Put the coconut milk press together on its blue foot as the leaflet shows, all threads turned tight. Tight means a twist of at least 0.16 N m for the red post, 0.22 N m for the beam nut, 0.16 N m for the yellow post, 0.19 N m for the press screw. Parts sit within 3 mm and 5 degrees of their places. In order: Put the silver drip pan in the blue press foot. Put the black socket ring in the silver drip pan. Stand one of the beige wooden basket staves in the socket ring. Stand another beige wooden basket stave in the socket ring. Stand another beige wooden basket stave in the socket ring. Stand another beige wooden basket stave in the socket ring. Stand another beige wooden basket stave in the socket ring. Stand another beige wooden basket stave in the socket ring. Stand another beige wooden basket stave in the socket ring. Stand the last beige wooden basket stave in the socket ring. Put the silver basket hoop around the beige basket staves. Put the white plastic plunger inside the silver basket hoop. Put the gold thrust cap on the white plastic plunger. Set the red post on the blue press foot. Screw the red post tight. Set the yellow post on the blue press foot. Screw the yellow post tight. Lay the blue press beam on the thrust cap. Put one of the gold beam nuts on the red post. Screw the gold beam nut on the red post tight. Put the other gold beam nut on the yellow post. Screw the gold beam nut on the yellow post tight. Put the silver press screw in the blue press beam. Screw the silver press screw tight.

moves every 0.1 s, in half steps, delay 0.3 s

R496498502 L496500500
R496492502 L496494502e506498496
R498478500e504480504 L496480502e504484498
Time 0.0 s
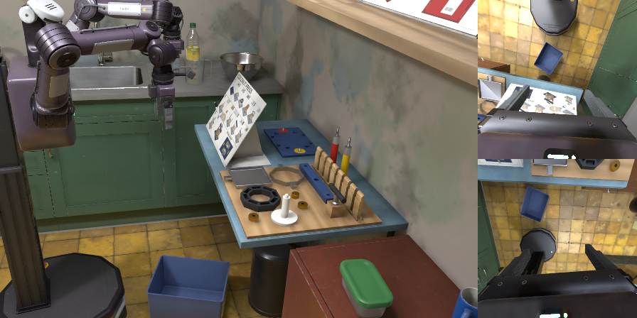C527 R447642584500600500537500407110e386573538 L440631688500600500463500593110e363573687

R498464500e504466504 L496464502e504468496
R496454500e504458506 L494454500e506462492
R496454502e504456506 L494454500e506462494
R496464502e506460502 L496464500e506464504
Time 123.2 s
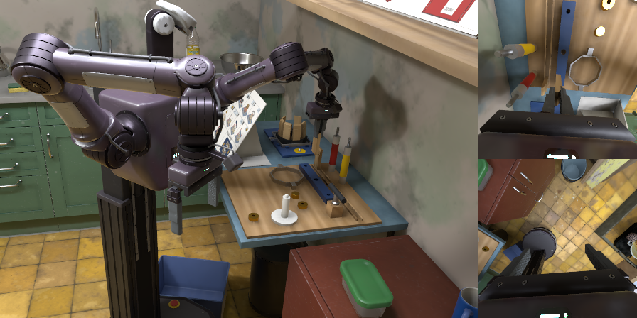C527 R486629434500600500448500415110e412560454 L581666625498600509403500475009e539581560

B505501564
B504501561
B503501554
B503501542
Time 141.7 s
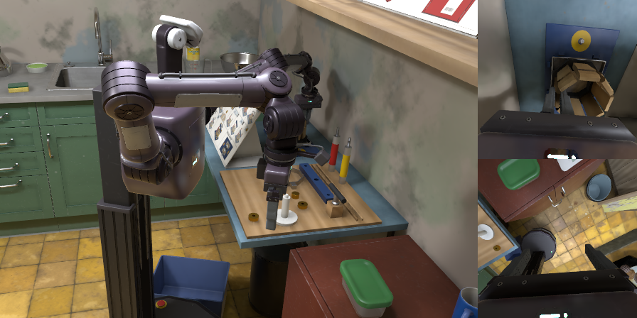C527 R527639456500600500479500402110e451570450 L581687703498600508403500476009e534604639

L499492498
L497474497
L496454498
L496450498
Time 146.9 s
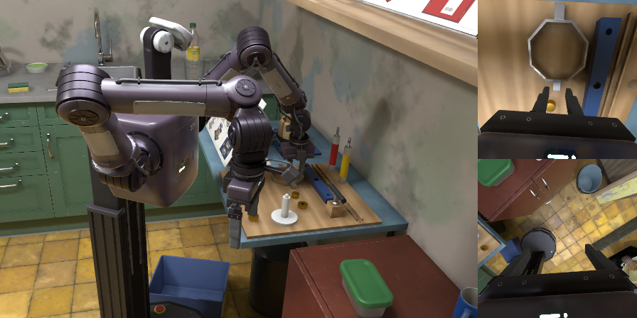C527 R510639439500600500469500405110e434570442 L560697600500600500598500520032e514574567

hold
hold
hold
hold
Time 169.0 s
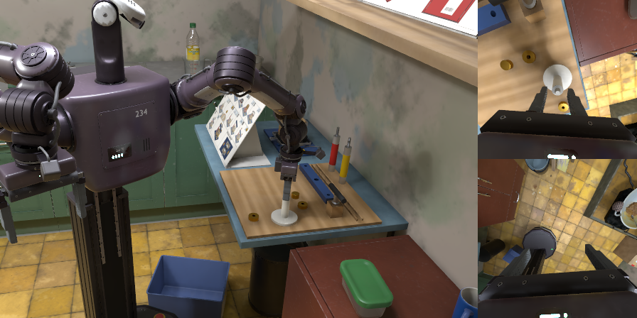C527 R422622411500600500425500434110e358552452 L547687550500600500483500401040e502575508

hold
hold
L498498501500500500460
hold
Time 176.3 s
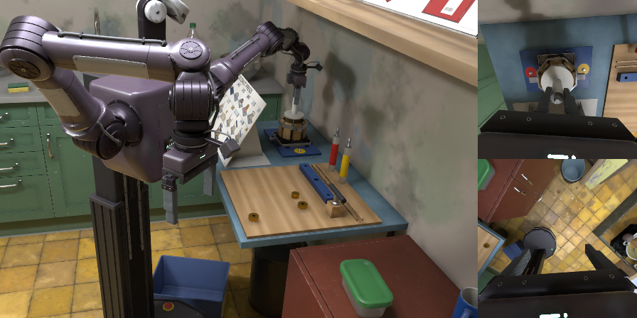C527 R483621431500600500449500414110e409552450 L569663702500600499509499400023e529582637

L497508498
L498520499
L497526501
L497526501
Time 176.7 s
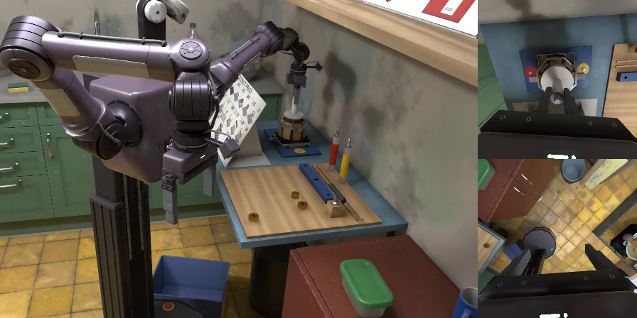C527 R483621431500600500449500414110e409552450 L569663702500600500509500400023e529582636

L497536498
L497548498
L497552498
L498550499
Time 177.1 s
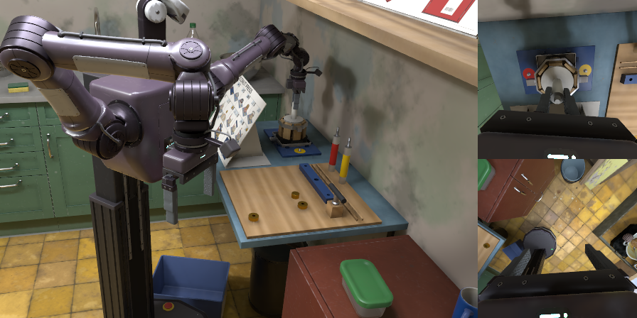C527 R483621431500600500449500414110e409552450 L569670702500600500509500400023e530584636

L498540499
L496528500
L496512500
L497502498
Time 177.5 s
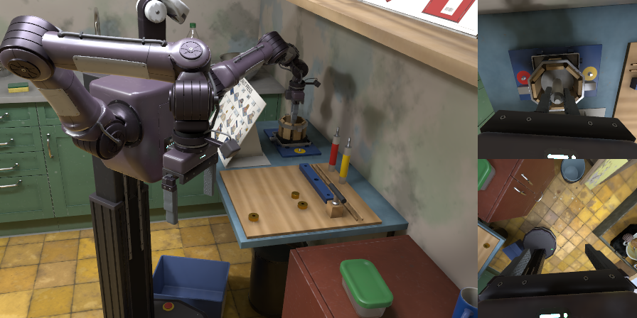C527 R483621431500600500449500414110e409552450 L569682702500600499509499400023e533590637

hold
hold
L498498499500500500521
hold
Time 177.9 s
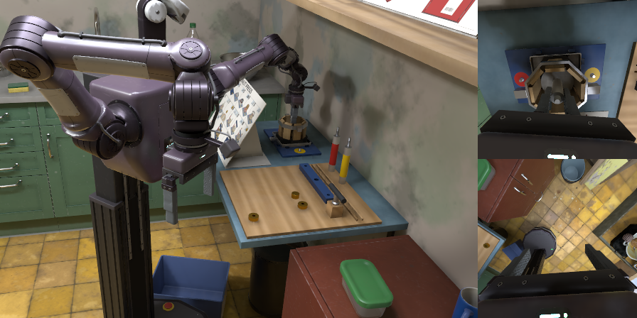C527 R483621431500600500449500414110e409552450 L569685702500600500509500400023e534592637

L496496500
L496496500
hold
hold
L498494499
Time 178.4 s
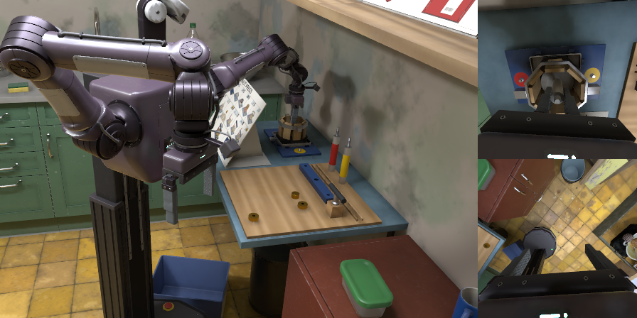C527 R483621431500600500449500414110e409552450 L569685702500600500509500400027e534592637

L498470499
L497446498
L496444491
L495456481
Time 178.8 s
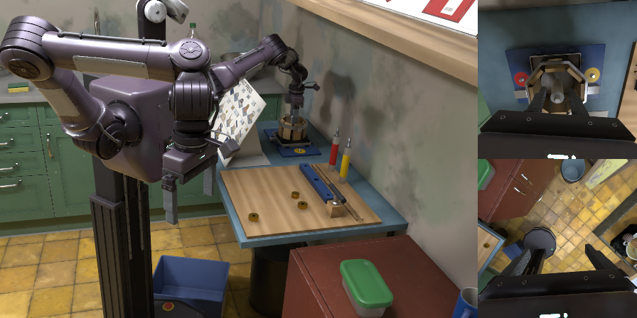C527 R483621431500600500449500414110e409552450 L569684702500600499509499400044e533592637

L495472455
L494486426
L495498398e539462399
L493504383
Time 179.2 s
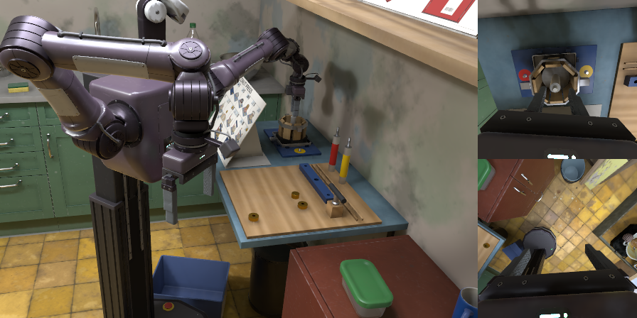C527 R483621431500600500449500414110e409552450 L569674700500600500509500400044e533586634

L490510379
L487516381
L485524383
L484530385
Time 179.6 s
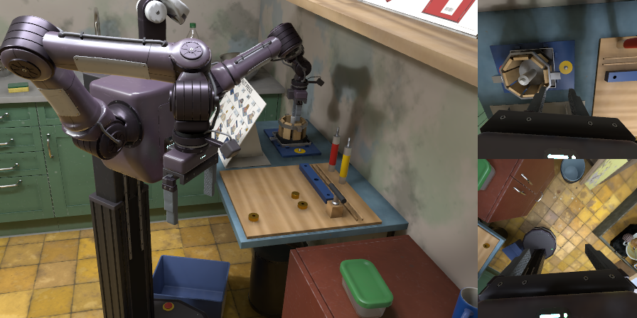C527 R483622431500600500449500414110e409553450 L568673679500600500509500400044e541578613

L484532385
L487530384
L487528384e481496408
L486528383e472494412
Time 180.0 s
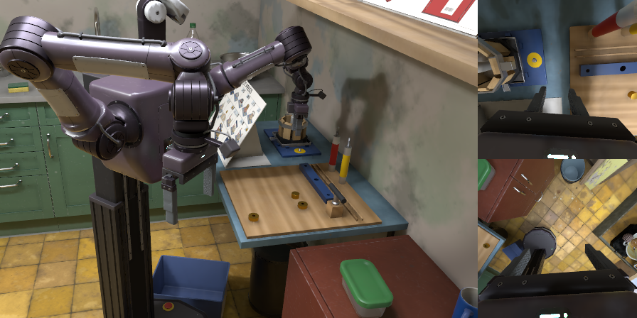C527 R483621431500600500449500414110e409552450 L566678653500600500509500400044e545576589

L488526382
L490524383
L490526383500502500500
L489526385
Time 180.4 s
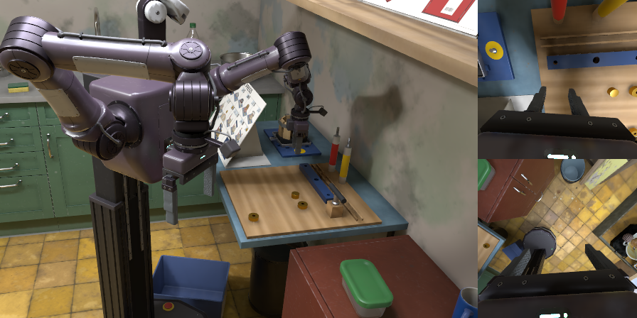C527 R483622431500600500449500414110e409553450 L563685627500600500509500400044e541576568

L489528392e456504438
L490528407
L494526437
L497524467
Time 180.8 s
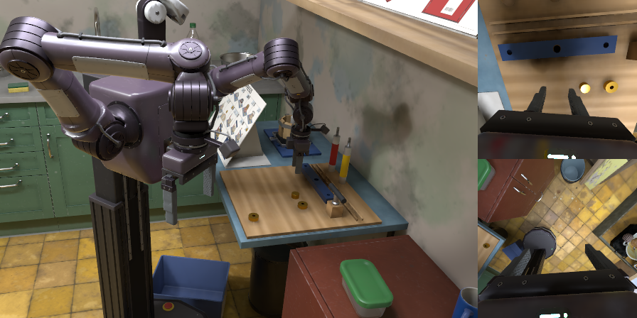C527 R483622431500600500449500414110e409553450 L561692600500600500508500400044e531577549

L501518487
L500510496
L498502499
hold
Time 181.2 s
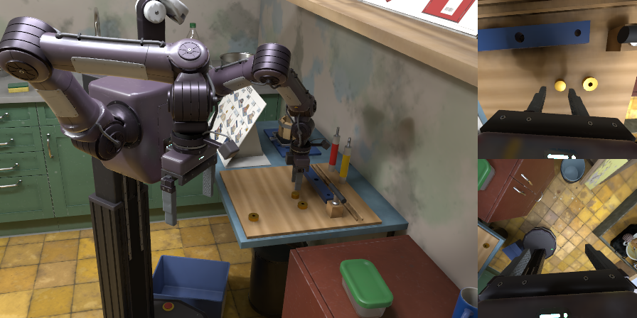C527 R483622431500600500449500414110e409552450 L560698585500600500508500400044e525579541

hold
hold
hold
hold
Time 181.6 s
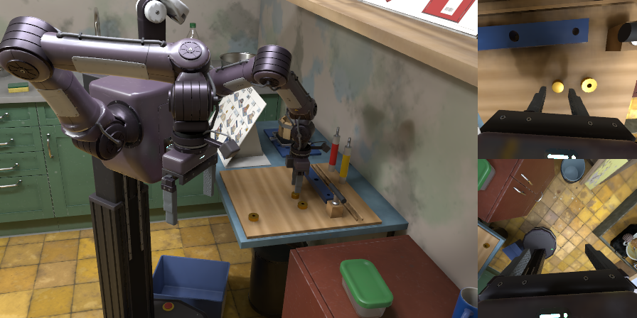C527 R483622431500600500449500414110e409552450 L560699584500600500508500400044e525579541

hold
L500500504
L501500506
hold
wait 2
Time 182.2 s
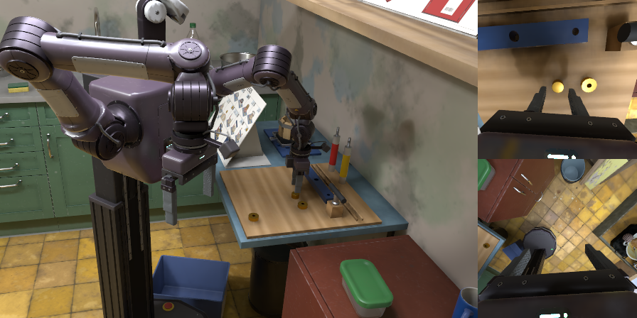C527 R483622431500600500449500414110e409552450 L560699584500600500508500400044e526579541

L497518501
L497536501
L498540499
L500534500
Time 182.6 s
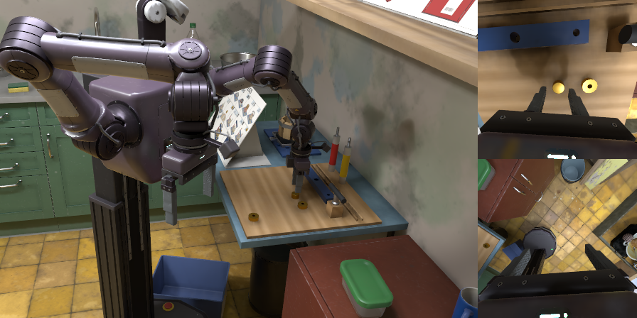C527 R483622431500600500449500414110e409552450 L560699585500600500508500400044e526580541

L497520501
L497506501
hold
hold
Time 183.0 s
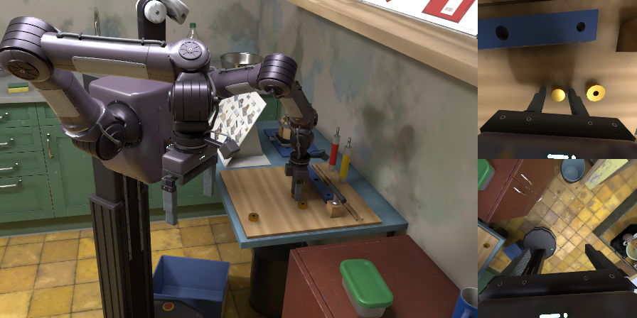C527 R483622431500600500449500414110e409552450 L560708584500600500508500400044e530585541

L499502502500500500472
hold
hold
hold
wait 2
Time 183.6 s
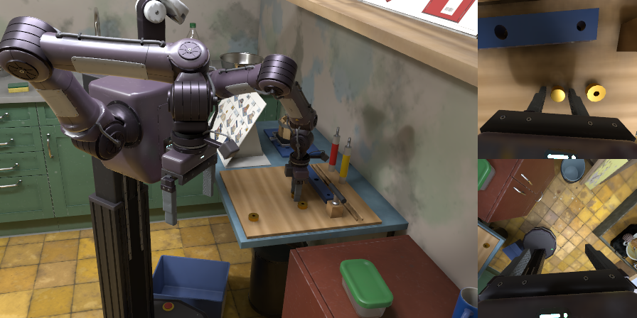C527 R483622431500600500449500414110e409552450 L560708584500600500508500400044e530585541

L499498502
L499474502
L499450502
L497444501
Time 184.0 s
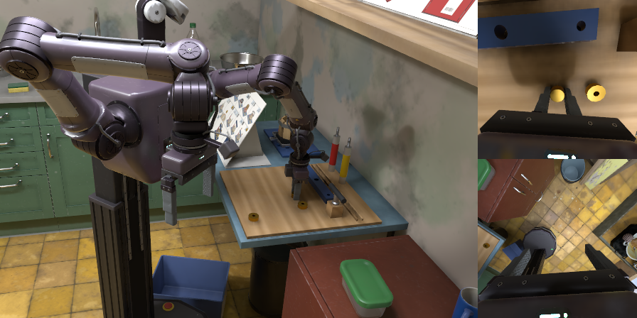C527 R483622431500600500449500414110e409552450 L560708584500600500508500400027e530585541

L496452502
L496472502
hold
hold
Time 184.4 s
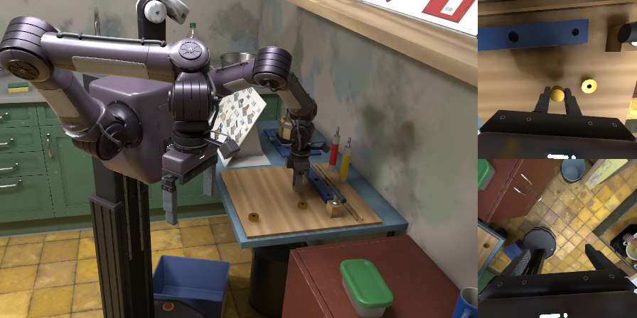C527 R483622431500600500449500414110e409552450 L560698584500600500508500400027e526580540

hold
L499498502
Le502488513
Le505472526
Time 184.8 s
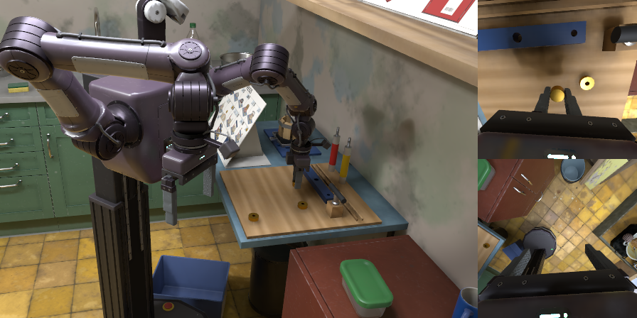C527 R483622431500600500449500414110e409552450 L560696584500600500508500400027e524578540

Le506468532
hold
hold
hold
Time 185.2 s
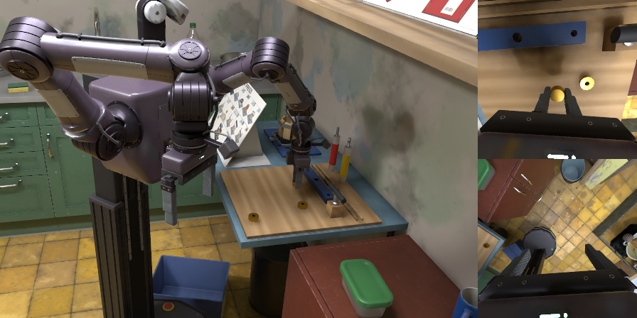C527 R483621431500600500449500414110e409553450 L560696584500600500508500400027e524575543

hold
B501501505
B503504519
B506507536
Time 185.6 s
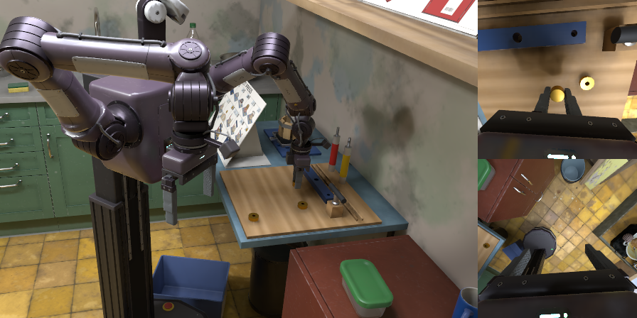C527 R483622431500600500449500414110e409552450 L560696584500600500508500400027e525573545

B509509550
B510511556
B509511552
B507508541
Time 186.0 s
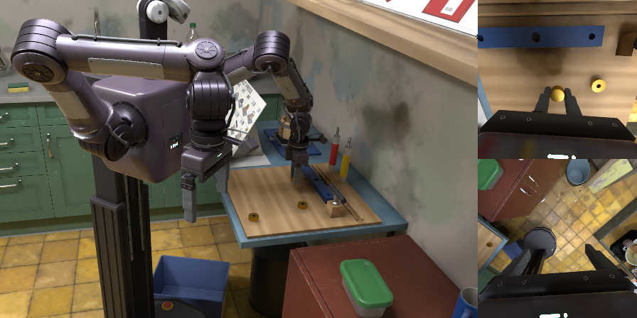C527 R494622435500600500456500410110e417552449 L559696594500600500516500401027e527573551

B504504524
hold
hold
hold
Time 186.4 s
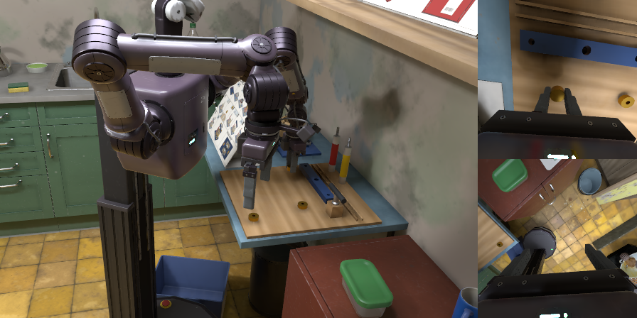C527 R517621448499600500469500405110e438552450 L558696615500600500530500405027e531573567

hold
hold
hold
hold
